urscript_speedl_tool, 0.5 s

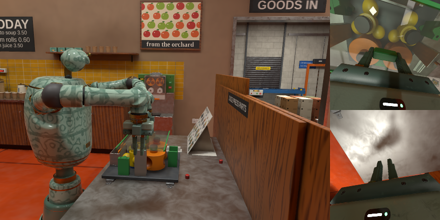R -97 319 886, 0 100 -1, 100 0 -9, 16. L -99 371 1287, 1 100 1, 9 -1 100, 60. Base. Camera 1418, 0 17 99, 100 -2 0

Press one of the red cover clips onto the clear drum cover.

speedl(in_tool([0.000, 0.000, 0.000, 0.00, 0.00, 0.00]), a=5) # right
rq_move(219) # right
speedl(in_tool([0.001, 0.000, 0.003, 0.00, 0.00, 0.00]), a=5) # left
rq_move(89) # left
set_base([0.000, 0.000, 0.000])
